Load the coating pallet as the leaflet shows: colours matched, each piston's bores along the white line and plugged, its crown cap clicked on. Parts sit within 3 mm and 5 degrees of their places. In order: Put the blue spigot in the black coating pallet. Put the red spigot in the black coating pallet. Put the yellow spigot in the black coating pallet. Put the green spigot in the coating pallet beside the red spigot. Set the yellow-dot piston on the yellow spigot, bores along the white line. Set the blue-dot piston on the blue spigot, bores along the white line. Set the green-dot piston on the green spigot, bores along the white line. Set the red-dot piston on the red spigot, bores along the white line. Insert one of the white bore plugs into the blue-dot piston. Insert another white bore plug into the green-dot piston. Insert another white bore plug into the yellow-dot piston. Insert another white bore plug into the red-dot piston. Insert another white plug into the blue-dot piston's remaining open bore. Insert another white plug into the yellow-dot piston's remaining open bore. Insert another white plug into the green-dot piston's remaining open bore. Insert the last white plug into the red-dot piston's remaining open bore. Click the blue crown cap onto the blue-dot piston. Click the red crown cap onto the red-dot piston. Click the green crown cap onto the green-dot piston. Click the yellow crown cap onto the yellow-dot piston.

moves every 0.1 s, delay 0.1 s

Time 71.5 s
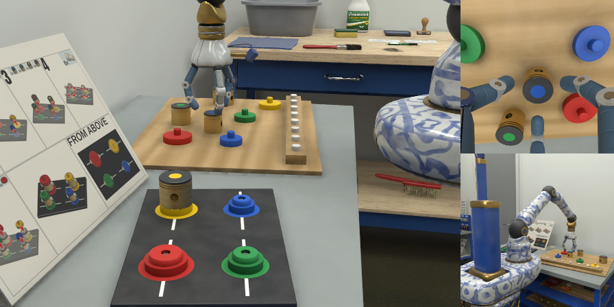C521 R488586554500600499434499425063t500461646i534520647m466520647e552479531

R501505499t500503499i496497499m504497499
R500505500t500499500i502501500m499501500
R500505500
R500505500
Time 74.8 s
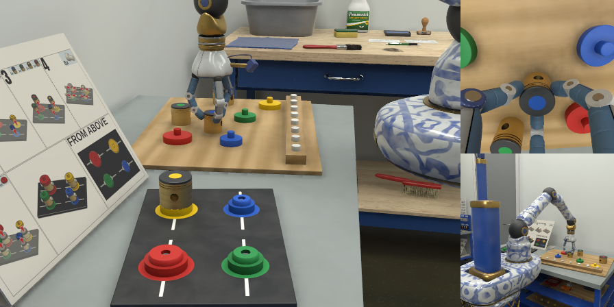C521 R488590554500600500434500425037t500474646i523513646m477513646e550480531

R503476478500480500500
R504481466500474500500t500511496i487492494m513493495
R506487459500472499500t500512495i485491493m515492493
R506491454500472499500t500513495i484490492
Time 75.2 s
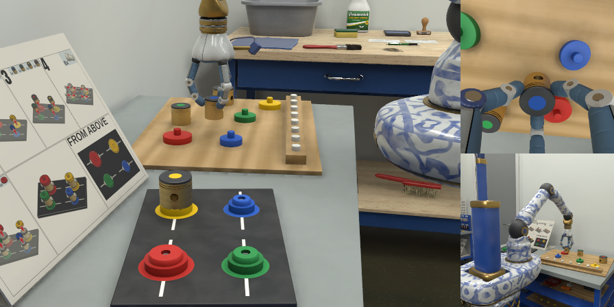C521 R489581545499600500456500410037t500474646i523514646m477513646e555474528

R506494453500473500500
R507495451499474500500
R507496450499474499500
R507497449500474499500e503495481
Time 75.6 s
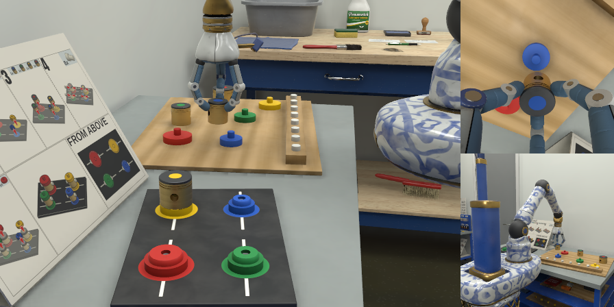C521 R492578526499600500494500400036t500474646i522513646m477513646e559469521

R507498449500476500500
R507499448499476500500
R507500448499476500500
R507500448500476500500
